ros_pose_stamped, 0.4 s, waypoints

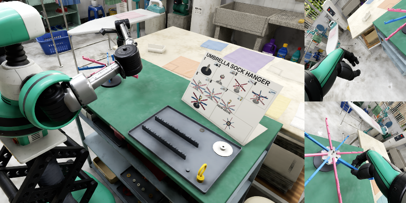R 601 51 1057, 4 -5 -100, 60 80 -1, 3, tips 15 38 124, 24 56 125, 6 57 125, -10 43 56, -22 42 51. L 396 561 1132, 1 1 -100, -100 0 -1, 18, tips 15 -30 125, 24 -63 125, 6 -63 125, -10 -40 66, -21 -39 60. Base. Camera -176 -811 1578, 62 50 -61, 63 -77 0
right_pose: {position: {x: 0.6010, y: 0.0507, z: 1.0567}, orientation: {x: 0.318, y: 0.948, z: -0.016, w: 0.027}}
right_gripper: {position: 0.0030}
right_thumb: {thumb_x: 0.0150, thumb_y: 0.0383, thumb_z: 0.1245}
right_index: {index_x: 0.0243, index_y: 0.0561, index_z: 0.1250}
right_middle: {middle_x: 0.0057, middle_y: 0.0566, middle_z: 0.1250}
right_ring: {ring_x: -0.0100, ring_y: 0.0433, ring_z: 0.0559}
right_little: {little_x: -0.0220, little_y: 0.0421, little_z: 0.0510}
left_pose: {position: {x: 0.3960, y: 0.5608, z: 1.1318}, orientation: {x: -0.708, y: 0.706, z: 0.000, w: 0.004}}
left_gripper: {position: 0.0179}
left_thumb: {thumb_x: 0.0152, thumb_y: -0.0304, thumb_z: 0.1245}
left_index: {index_x: 0.0240, index_y: -0.0632, index_z: 0.1252}
left_middle: {middle_x: 0.0059, middle_y: -0.0633, middle_z: 0.1255}
left_ring: {ring_x: -0.0098, ring_y: -0.0401, ring_z: 0.0658}
left_little: {little_x: -0.0211, little_y: -0.0388, little_z: 0.0595}
base: {forward: 0.0000, left: 0.0000, turn_left: 0.000}

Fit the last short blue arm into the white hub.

right_pose: {position: {x: 0.6205, y: 0.0886, z: 1.0166}, orientation: {x: 0.339, y: 0.940, z: -0.014, w: 0.039}}
right_gripper: {position: 0.0000}
right_thumb: {thumb_x: 0.0170, thumb_y: 0.0550, thumb_z: 0.1187}
right_index: {index_x: 0.0226, index_y: 0.0485, index_z: 0.1222}
right_middle: {middle_x: 0.0056, middle_y: 0.0486, middle_z: 0.1211}
right_ring: {ring_x: -0.0102, ring_y: 0.0435, ring_z: 0.0556}
right_little: {little_x: -0.0216, little_y: 0.0421, little_z: 0.0511}
left_pose: {position: {x: 0.3955, y: 0.5611, z: 1.1318}, orientation: {x: -0.708, y: 0.707, z: -0.001, w: 0.003}}
left_gripper: {position: 0.0176}
left_thumb: {thumb_x: 0.0153, thumb_y: -0.0303, thumb_z: 0.1245}
left_middle: {middle_x: 0.0059, middle_y: -0.0633, middle_z: 0.1254}
left_ring: {ring_x: -0.0099, ring_y: -0.0400, ring_z: 0.0658}
left_little: {little_x: -0.0213, little_y: -0.0393, little_z: 0.0591}
